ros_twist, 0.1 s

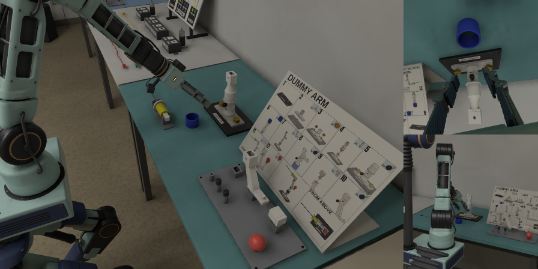R 584 144 110, 68 -11 -72, 1 99 -14, 56. Base. Camera 203 -707 716, 32 70 -64, 91 -41 0

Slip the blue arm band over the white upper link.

twist: {linear: {x: -0.169, y: 0.023, z: -0.073}, angular: {x: 0.35, y: 0.20, z: -0.13}}
gripper: {position: 0.070}
cmd_vel: {linear: {x: 0.000, y: 0.000}, angular: {z: 0.00}}
